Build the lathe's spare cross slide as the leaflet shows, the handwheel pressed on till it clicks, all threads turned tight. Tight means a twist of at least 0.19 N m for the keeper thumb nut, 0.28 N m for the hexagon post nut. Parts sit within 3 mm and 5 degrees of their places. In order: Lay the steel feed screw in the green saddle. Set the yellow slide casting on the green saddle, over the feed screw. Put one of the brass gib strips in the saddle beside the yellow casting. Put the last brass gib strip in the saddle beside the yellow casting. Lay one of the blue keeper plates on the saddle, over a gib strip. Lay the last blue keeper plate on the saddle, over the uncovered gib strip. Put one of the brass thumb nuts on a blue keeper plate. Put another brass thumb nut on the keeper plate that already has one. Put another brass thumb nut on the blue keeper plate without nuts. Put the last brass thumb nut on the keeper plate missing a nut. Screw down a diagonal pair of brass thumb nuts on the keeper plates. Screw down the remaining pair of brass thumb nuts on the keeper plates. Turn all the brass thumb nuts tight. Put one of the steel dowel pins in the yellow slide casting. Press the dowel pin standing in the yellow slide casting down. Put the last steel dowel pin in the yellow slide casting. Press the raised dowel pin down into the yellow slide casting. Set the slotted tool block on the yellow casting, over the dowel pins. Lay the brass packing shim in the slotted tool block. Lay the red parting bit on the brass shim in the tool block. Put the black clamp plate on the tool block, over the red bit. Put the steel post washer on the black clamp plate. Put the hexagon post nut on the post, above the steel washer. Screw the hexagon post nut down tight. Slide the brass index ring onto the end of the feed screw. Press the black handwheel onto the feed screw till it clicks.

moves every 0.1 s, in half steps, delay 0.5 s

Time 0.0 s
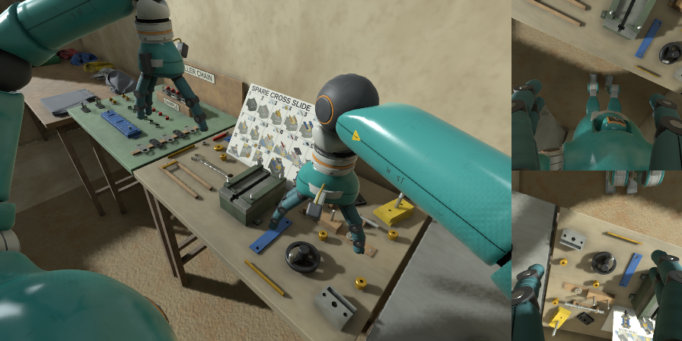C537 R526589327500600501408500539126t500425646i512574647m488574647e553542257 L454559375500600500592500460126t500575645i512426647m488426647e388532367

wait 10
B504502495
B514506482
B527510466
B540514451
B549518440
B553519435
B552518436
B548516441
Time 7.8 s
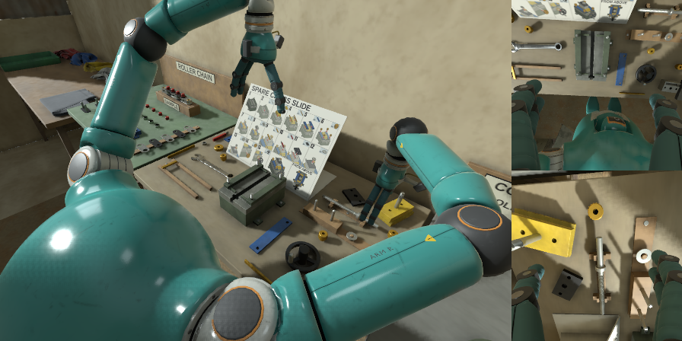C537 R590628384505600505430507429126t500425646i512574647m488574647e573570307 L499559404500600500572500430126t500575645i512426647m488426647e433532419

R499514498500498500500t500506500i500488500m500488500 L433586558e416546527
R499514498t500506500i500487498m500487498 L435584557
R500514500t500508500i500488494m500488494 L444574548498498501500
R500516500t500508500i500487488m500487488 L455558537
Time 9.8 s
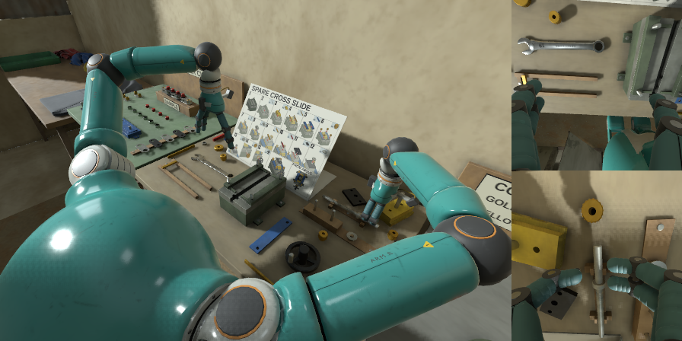C537 R590641384505600505431507428027t500475630i512519631m488519631e574575307 L466602431500600500573500431126t500575645i512426647m488426647e394556438

R503536498
R500520500
hold
hold
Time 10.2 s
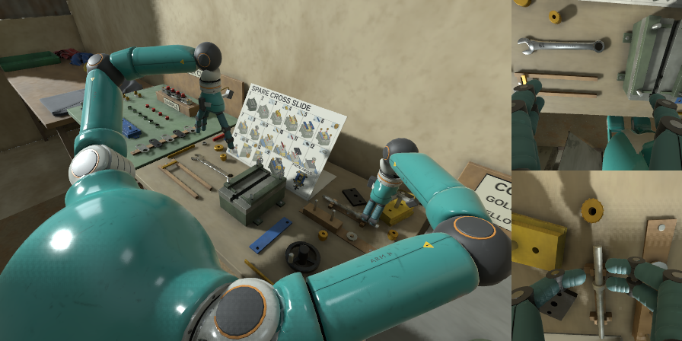C537 R590642383505600505431508428021t500480629i512517630m488517630e575576307 L466602431500600500573500431126t500575645i512426647m488426647e394556438

Rt500505500i500496500m500496500
Ri500495500m500495500
Rt500505500i500495500m500495500
Rt500504500i500495500m500495500
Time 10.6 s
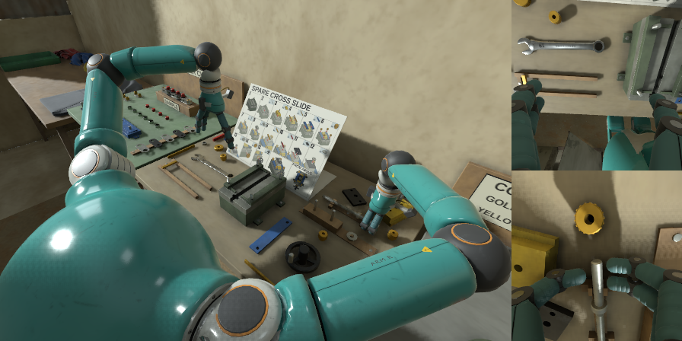C537 R591650383505600505430507429022t500479630i512518631m488518631e575579307 L466602431500600500573500431126t500575645i512426647m488426647e394556438

Ri500495500m500495500
Rt500503500i500495500m500495500
Rt500499500i500499500m500499500
Rt500508494i500493495m500493495
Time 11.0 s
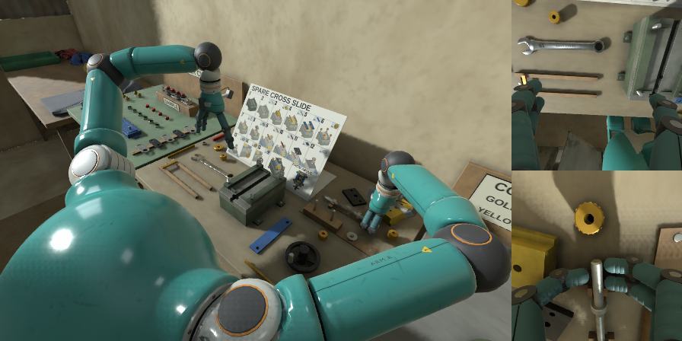C537 R591650383506600505430507429016t500483630i512516631m488516631e575579307 L466602431500600500573500431126t500575645i512426647m488426647e394556438

Rt500517487i500486490m500486490
Rt500522482i500481487m500481487
R498494501t500520484
R498464501t500521485i500481489m500481488
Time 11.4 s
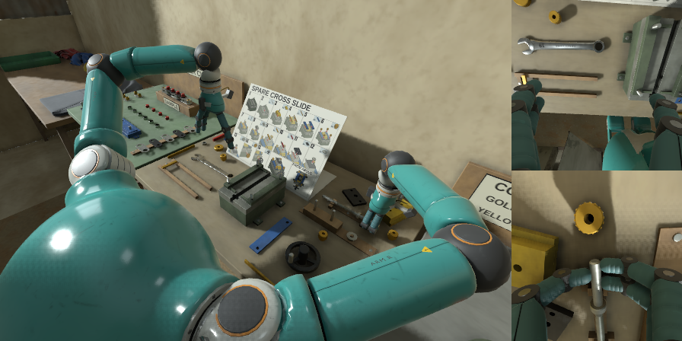C537 R591650383506600505430507429008t500486630i512511631m488511631e575579307 L466602431500600500573500431126t500575645i512426647m488426647e394556438

R498430501
R499408498i500482489
R499394498t500521484m500480486
R500390500e484448499
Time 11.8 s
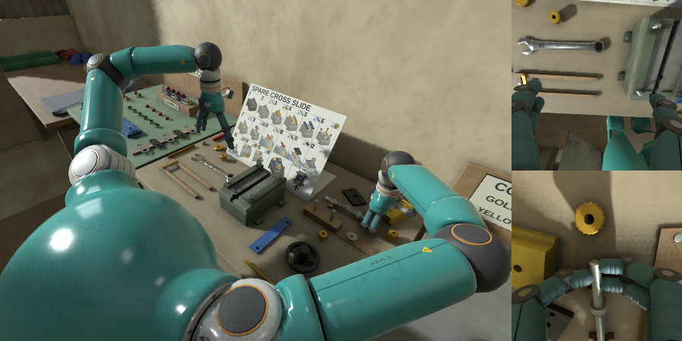C537 R591650383506600505430507429005t500488628i512510629m488510629e575579307 L466602431500600500573500431126t500575645i512426647m488426647e394556438

R496398501500494500500e485454506
R478424501499474498500e490470503
R460454502498454497500e493480497
R451478501498444497500
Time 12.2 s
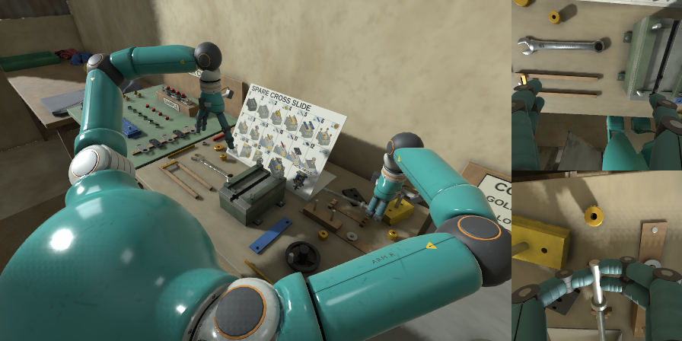C537 R591634383506600505430508429004t500488628i512509629m488510631e574574306 L466602431500600500573500431126t500575645i512426647m488426647e394556438

R450496502498440497500
R448504503496438498500
R448504503497438500500
R447504501497438500500
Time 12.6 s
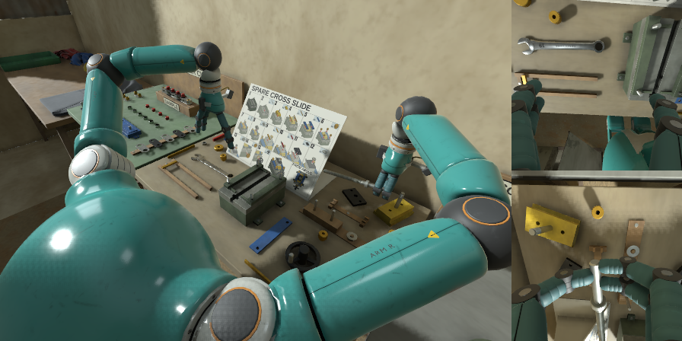C537 R587615383506600505441508420004t500488628i512509629m488510631e571565307 L466602431500600500573500431126t500575645i512426647m488426647e394556438

R447502501498438497500
R447502501498436497500e496494505
R448502503496436498500
R450502502496438498500
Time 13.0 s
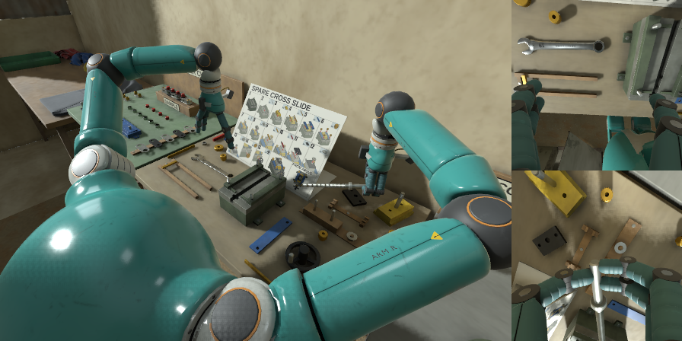C537 R576613383507600505484506402004t500488628i512509629m488510631e571563306 L466602431500600500573500431126t500575645i512426647m488426647e394556438

R447502501496438498500
R447504501496438498500
R448502503496438498500
R448502503496436498500
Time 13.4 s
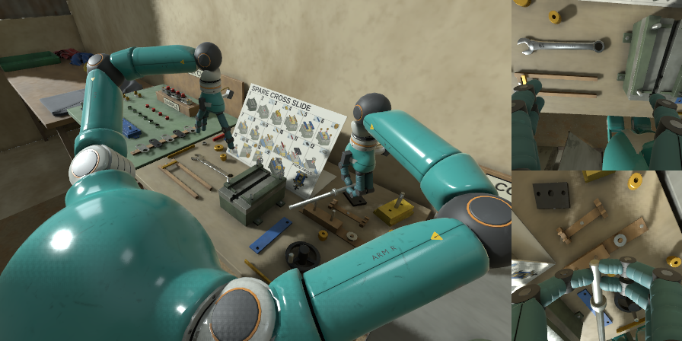C537 R564614384507600506532504405004t500488628i512509629m488510631e571563306 L466602431500600500573500431126t500575645i512426647m488426647e394556438

R448502503496438498500e493496517
R448504500495438496500i500482489m500480484e491494521
R448502500495438496500e492500523
R448502503496438498500e492504526
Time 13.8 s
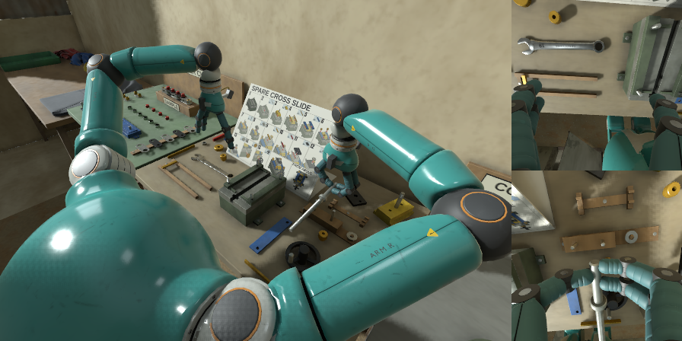C537 R554615384507600507567500426004t500488628i512509629m488510631e570564309 L466602431500600500573500431126t500575645i512426647m488426647e394556438

R448502503496438498500e490502527
R448502503495438496500e488500528
R450502502495438496500e487500529
R450502502495438496500
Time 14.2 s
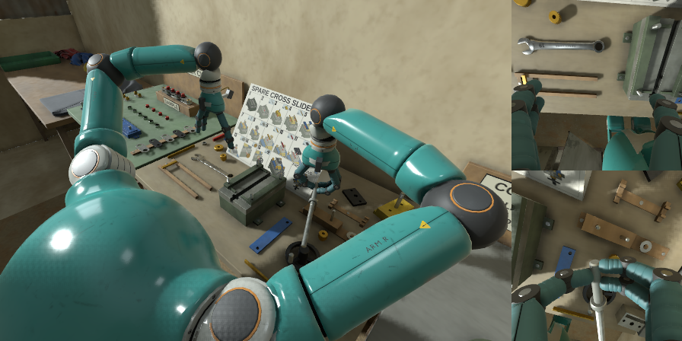C537 R542616385507600507594496466004t500488628i512509629m488510631e569563313 L466602431500600500573500431126t500575645i512426647m488426647e394556438

R447502501495438496500
R447502501495436496500
R448502503496436495500
R448502503496438495500e481498531
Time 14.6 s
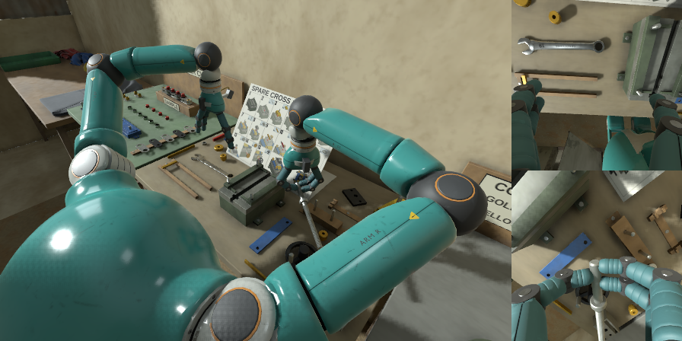C537 R529617385507600507598492520004t500488628i512509629m488510631e567564319 L466602431500600500573500431126t500575645i512426647m488426647e394556438

R448502503494438495500e477496534
R448502503494438495500
R448502503496438495500
R448502503496438495500
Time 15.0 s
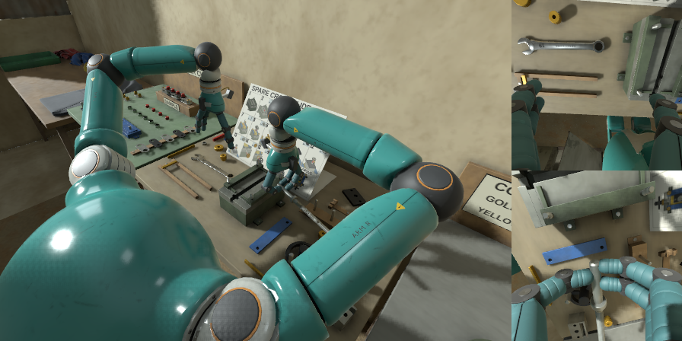C537 R519617386507600507581490558004t500488628i512509629m488510631e564565326 L466602431500600500573500431126t500575645i512426647m488426647e394556438

R450502502495438494500
R448502503495438494500
R446500504496436495500e469498532
R448500503496438495500e468498531
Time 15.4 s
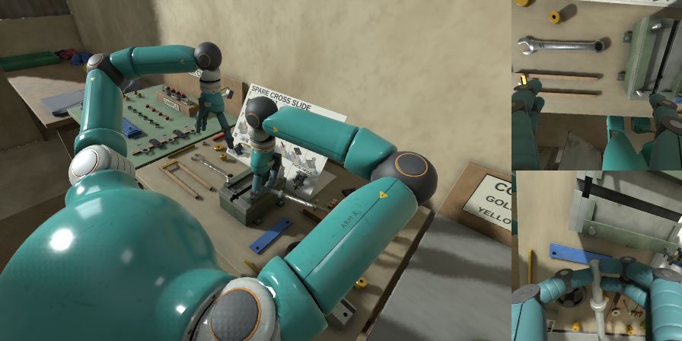C537 R505618386507599507538491592004t500488628i512509629m488510631e559565333 L466602431500600500573500431126t500575645i512426647m488426647e394556438

R450504502495438494500e466502532
R448514503495436494500t500521485i500483490m500479483e466512535
R449522505496440495500e466512532
R458544500496452495500
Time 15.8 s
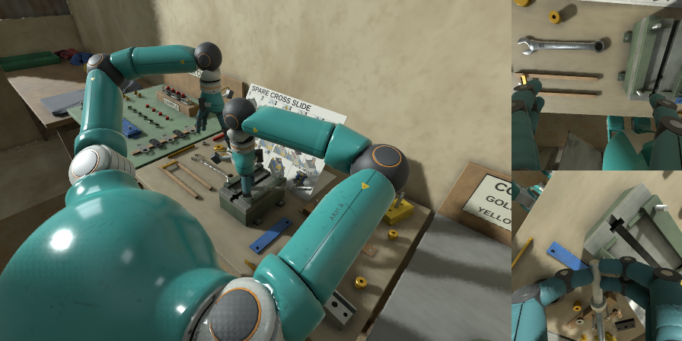C537 R494618387508599508491493599004t500488628i512509629m488510631e553567341 L466602431500600500573500431126t500575645i512426647m488426647e394556438

R470558499498464497500
R486538501499482498500
hold
R500500500
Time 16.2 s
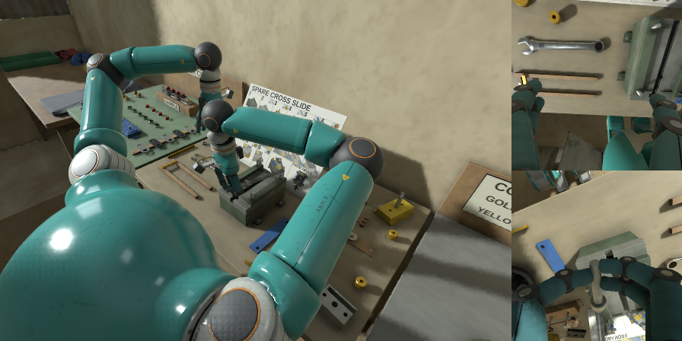C537 R482621388508599508446497584004t500488629i512509630m488510631e545567348 L466601431500600500573500431126t500575645i512426647m488426647e394556438

hold
hold
R501502502
R501506502501500502500
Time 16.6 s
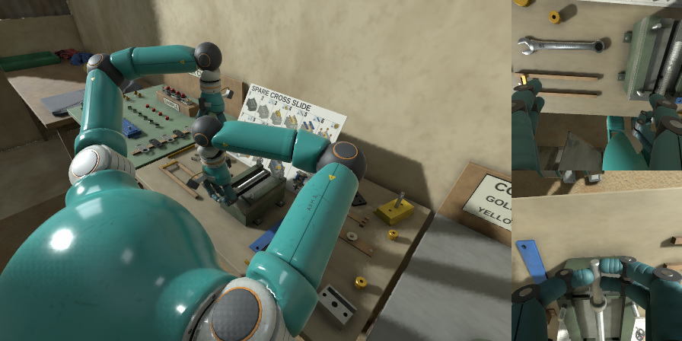C537 R477630388508599508428500570004t500488629i512509630m488510631e541573353 L466602431500600500573500431126t500575645i512426647m488426647e394556438

R501508502
R502510499
R500510500
R500508500
R500508500
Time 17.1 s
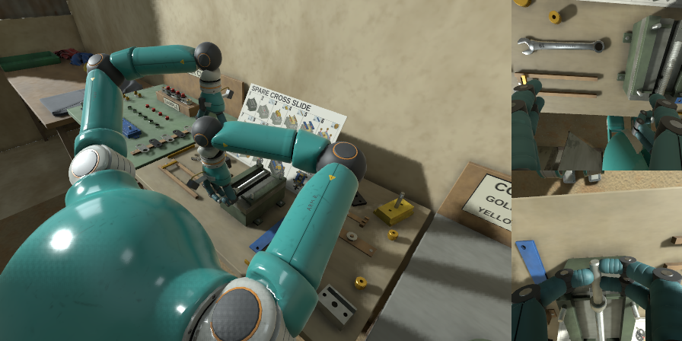C537 R477630388508599508429500570004t500488629i512510630m488510631e541573353 L466602431500600500573500431126t500575645i512426647m488426647e394556438

R500508500
R500510500
R500510500
R500508500
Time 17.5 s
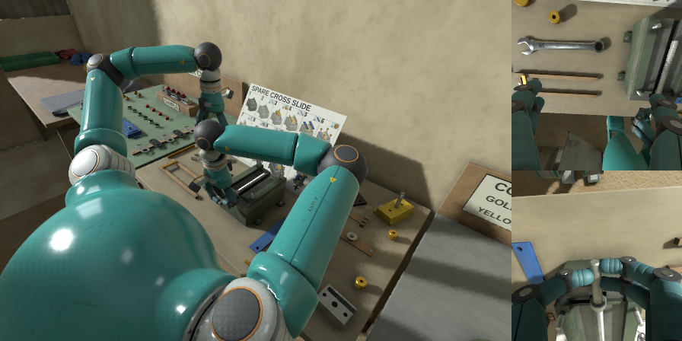C537 R477633388507599508429499570004t500488629i512510630m488510631e541575353 L466602431500600500573500431126t500575645i512426647m488426647e394556438

R500508500
R499510498
R499508498
R500504500
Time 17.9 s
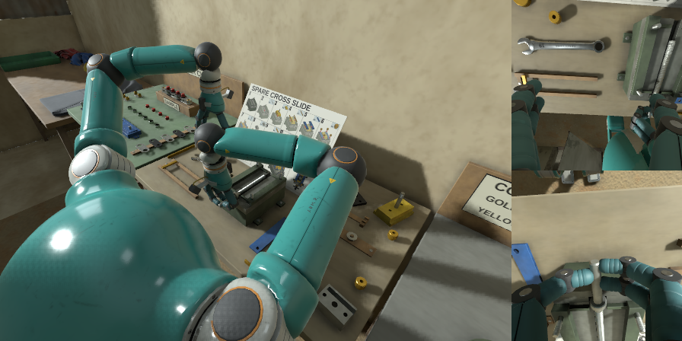C537 R477635388507599508429499570004t500488629i512510630m488510631e541576354 L466602431500600500573500431126t500575645i512426647m488426647e394556438

hold
hold
Rt500516489i500486493m500483487
Rt500506497i500495498m500494496
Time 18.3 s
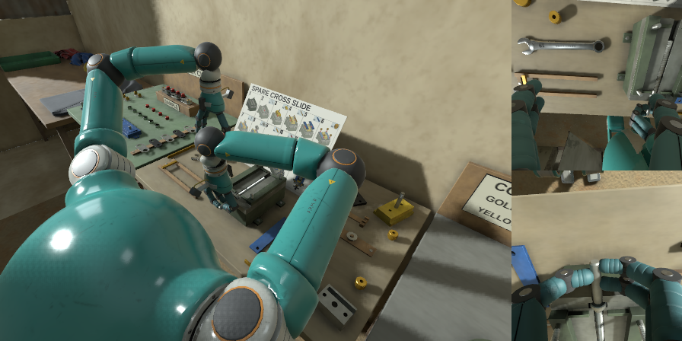C537 R477637388507599508429499570004t500488629i512510630m488510631e541578354 L466602431500600500573500431126t500575645i512426647m488426647e394556438

Rt500499500i500501500m500501500
Rt500498500i500502500m500502500
R500502500t500497499i500503499m500503500
Rt500496500i500504500m500504500
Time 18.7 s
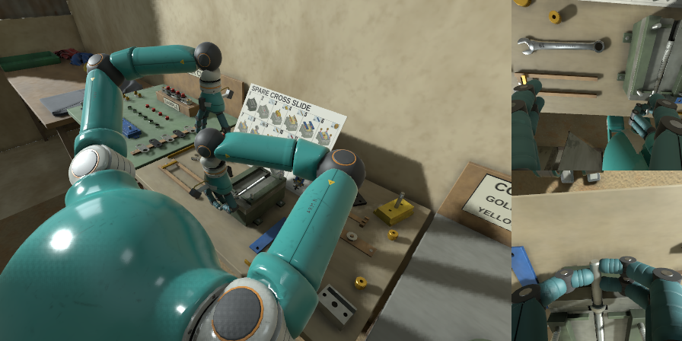C537 R477638388507599508429499570004t500488629i512510630m488510630e541578354 L466602431500600500573500431126t500575645i512426647m488426647e394556438

Rt500490501i500510500m500510500
Rt500492501i500508500
Rt500496500m500506500
Ri500502500
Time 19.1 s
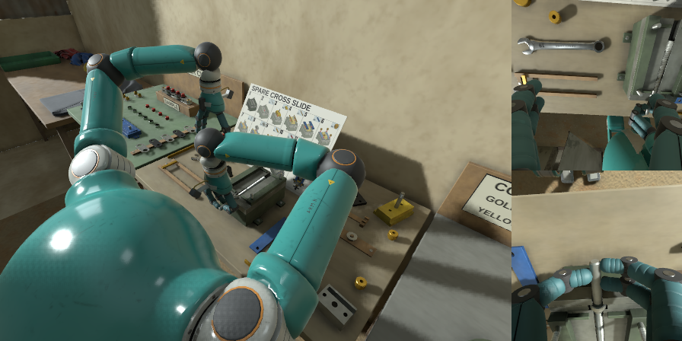C537 R477637388507599509429499570008t500486629i512511631m488511630e541578354 L466602431500600500573500431126t500575645i512426647m488426647e394556438

hold
hold
hold
hold
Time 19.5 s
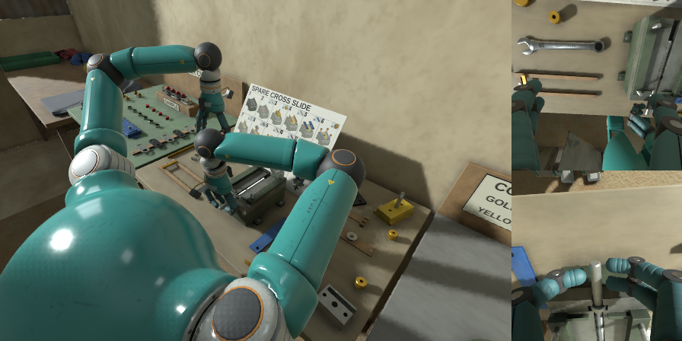C537 R477638388508599509429499570024t500478629i512519630m488519630e541578354 L466602431500600500573500431126t500575645i512426647m488426647e394556438

R500482500
R500466500
R500460500
R500462500
R500476500
hold
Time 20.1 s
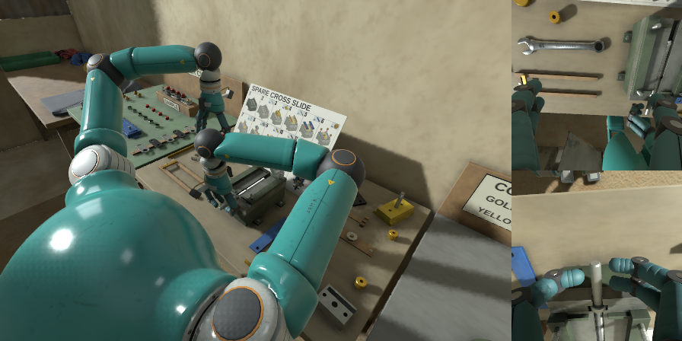C537 R477637388508599508429500570026t500478629i512521630m488521630e541578354 L466602431500600500573500431126t500575645i512426647m488426647e394556438

hold
Rt500500501
Rt500494507i500506506m500506506
Rt500479515i500522515m500522515
